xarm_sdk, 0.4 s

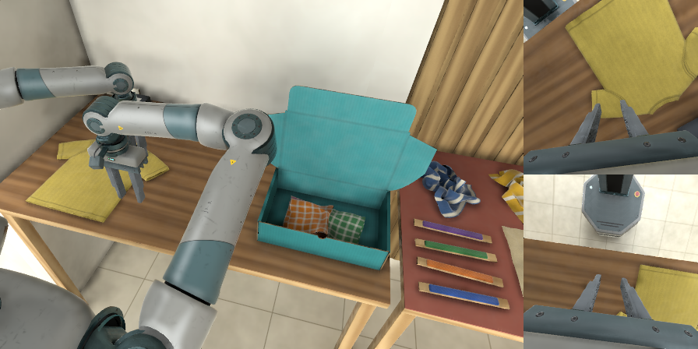R 483 46 119, -1 0 -100, 1 100 0, 46. L 687 141 86, 0 0 -100, 42 91 0, 45. Base. Camera -55 -430 840, 70 15 -70, 24 -97 3
right.set_servo_cartesian([482.8, 46.5, 118.7, -179.9, -0.4, 179.3])
right.set_gripper_position(309)
left.set_servo_cartesian([687.3, 140.7, 86.1, 179.8, -0.1, 155.1])
left.set_gripper_position(300)
base.move(0.0, 0.0, 0.0)

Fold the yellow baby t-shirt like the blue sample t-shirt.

right.set_servo_cartesian([472.1, 131.6, 80.3, -180.1, -0.2, 178.4])
right.set_gripper_position(289)
left.set_servo_cartesian([696.9, 105.8, 69.4, 180.0, -0.3, 147.9])
base.move(0.1, -0.2, 0.0)
